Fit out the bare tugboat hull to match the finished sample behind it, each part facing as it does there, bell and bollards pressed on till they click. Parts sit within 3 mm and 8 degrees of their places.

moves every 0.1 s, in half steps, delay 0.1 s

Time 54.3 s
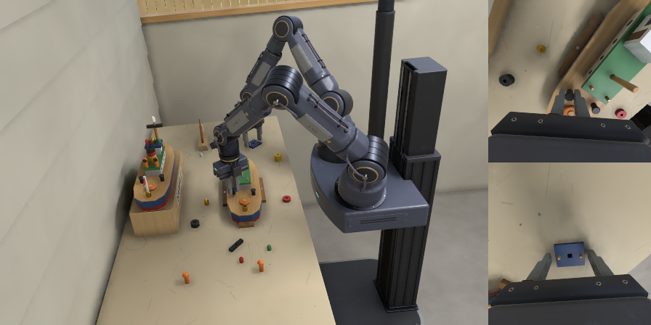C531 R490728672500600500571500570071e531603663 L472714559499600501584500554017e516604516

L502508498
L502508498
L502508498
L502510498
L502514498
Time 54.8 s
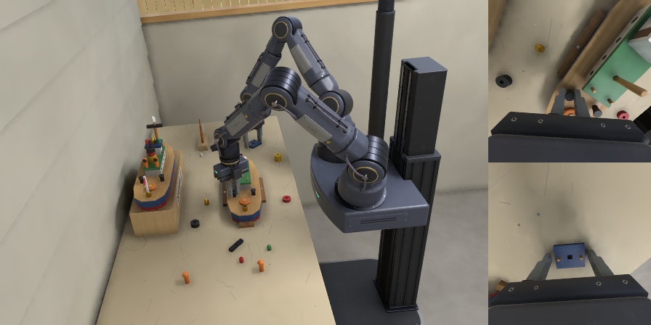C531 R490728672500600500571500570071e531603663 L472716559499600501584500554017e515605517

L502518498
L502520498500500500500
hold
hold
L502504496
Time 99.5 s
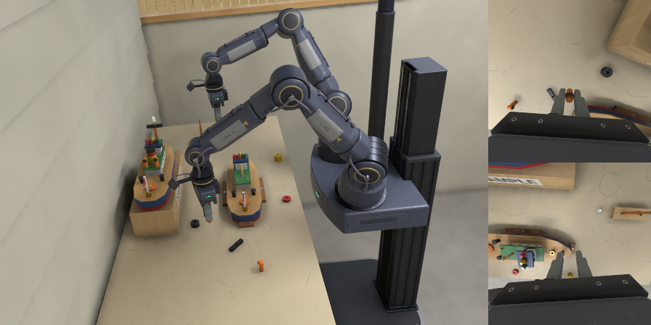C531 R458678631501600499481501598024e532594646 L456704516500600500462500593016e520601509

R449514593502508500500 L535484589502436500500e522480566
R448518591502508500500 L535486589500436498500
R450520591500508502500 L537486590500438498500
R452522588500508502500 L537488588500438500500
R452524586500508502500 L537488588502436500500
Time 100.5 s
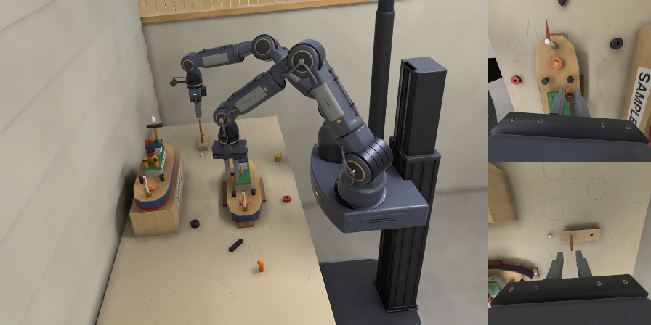C531 R434690673501600499494501600024e510617656 L474698562500600500400500506016e535594543

R500502500502500502500 L513508529500484500500
L508506513
hold
L502498498
hold
hold
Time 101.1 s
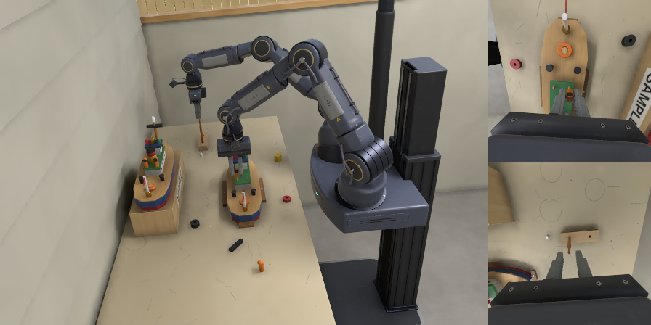C531 R434691674500600500494501600024e509619657 L476700568500600500400500495016e537595548

hold
R502496496
L502500496
R502496496
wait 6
L504498500504494500500
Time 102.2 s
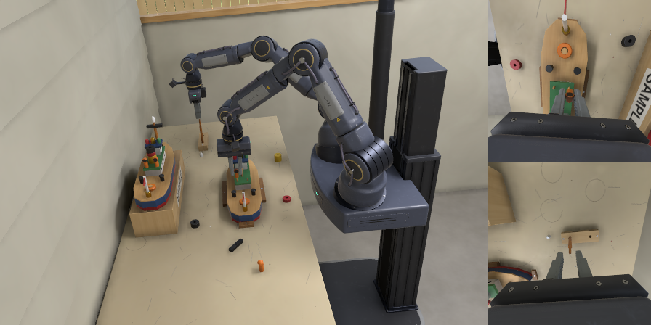C531 R434691673500600500494500600024e509618656 L476700567500600500400500495016e537595548

L504498500506490499500
L502498500506490499500
L502500500504492500500
hold
hold
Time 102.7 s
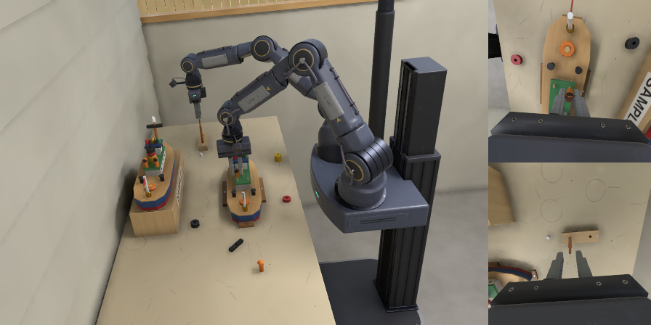C531 R434691673500600500494500600024e509618656 L476700568501600504401501488016e537595547

hold
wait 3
R504516498 L502504498502500502500
R504534500 L502510498
R504554500e493520513 L502510498502502502500
R502566500 L502510498
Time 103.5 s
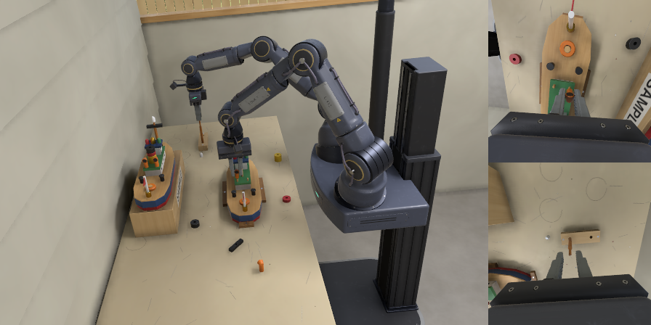C531 R434694673500600500494500600024e509619657 L476701568500600505401500488016e536595546

R502564500 L502508498
R502558498 L502508498
R502544498 L502508498
R504530498 L502508500
R502514498 L502506500
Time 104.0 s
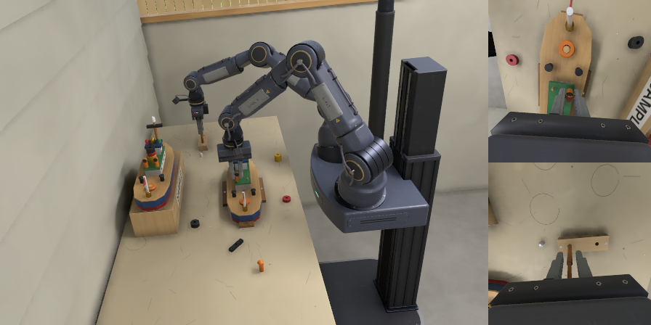C531 R434710674500600499494501600024e506625659 L476704568500600505401500489016e535596547

L502504498
L502502498
hold
hold
R502498500502500500476 L504502498500500500515
hold
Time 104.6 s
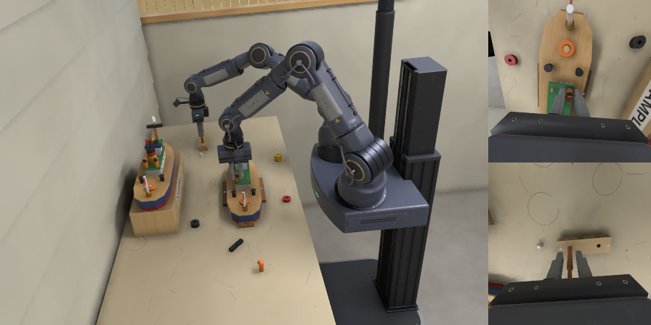C531 R434712674500600500494500600024e506626659 L476705568499600505401500489016e534596547

hold
R504498498
hold
hold
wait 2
R502472498 L502468498
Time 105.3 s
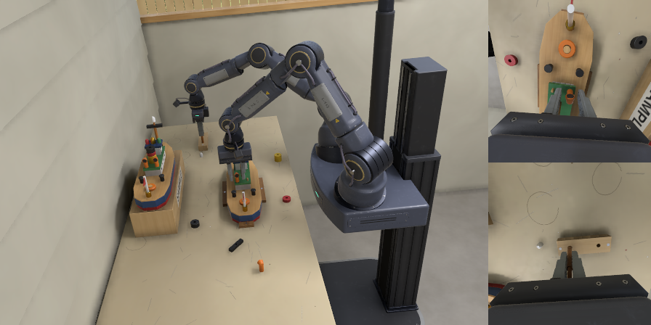C531 R434713674500600500494500600009e506626659 L476705568500600505401500489031e534596547

R503446496 L502440496
R516434480 L506430479500498500500
R529440460 L511438454500496500500
R545450438 L517456425500494500500
R559462422 L521476405498492500500
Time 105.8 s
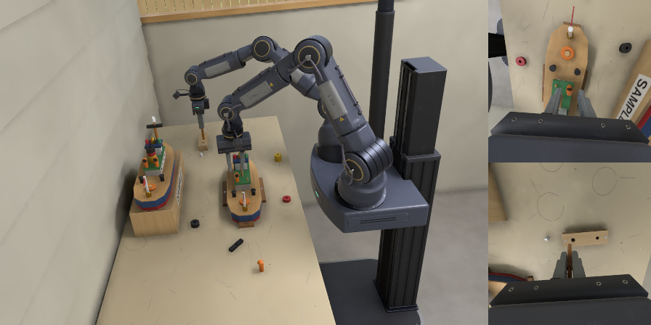C531 R437701670500600500494500600009e510617657 L477692563499600505401500488031e541591541

R564472414 L522492397498490498500
R568478409 L522502395498490498500
R568484409 L522510395498490500500
R568490409 L522514395498490500500
R566492410 L522518397498490500500
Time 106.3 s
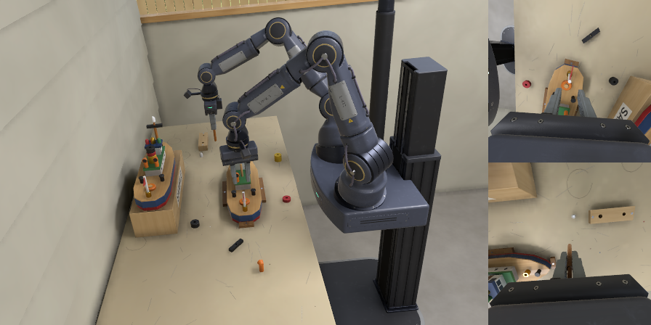C531 R453694647500600501494499600009e524601651 L482690537499600504402500479031e546586527

R566494412 L522520397498490500500
R566498412 L522524399498490500500
R564502416498502500500 L522528401498492500500
R557504423 L522532401498492498500
R549506436e509494493 L519534403498490500500
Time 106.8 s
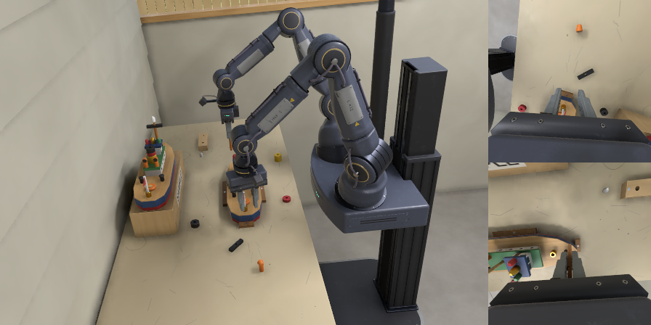C531 R470694624500600500495500600009e533593645 L487697509499600503404500471031e545585516

R535510454 L519540405496490500500
R523512471 L519544409496492500500
R512508484 L517546423498492500500
L513546440498494500500
L510538465498496500500
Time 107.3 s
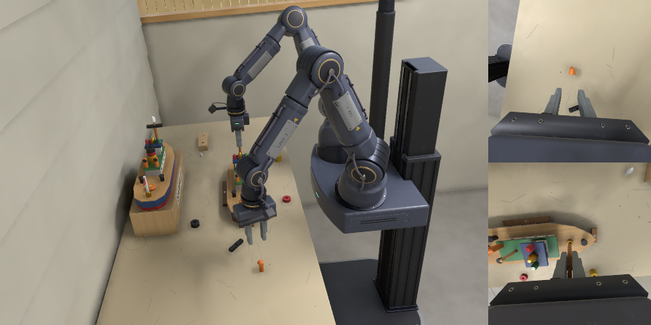C531 R478696612500600500495500600009e534592643 L492708485499600501407500463031e538590507

L506530481
L503516494
L502504498
hold
hold
hold
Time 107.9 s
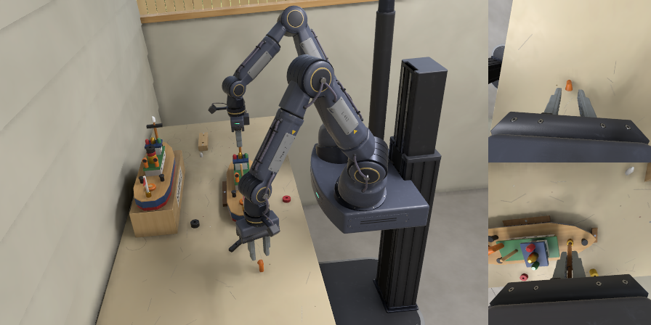C531 R478696612500600500495500600009e534592643 L493715480499600500408500461031e532593504

hold
R502500502 L500498502
hold
R502500502 L502498502
L502498502
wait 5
R500504502 L504512500
R500508502 L504528500500500498500
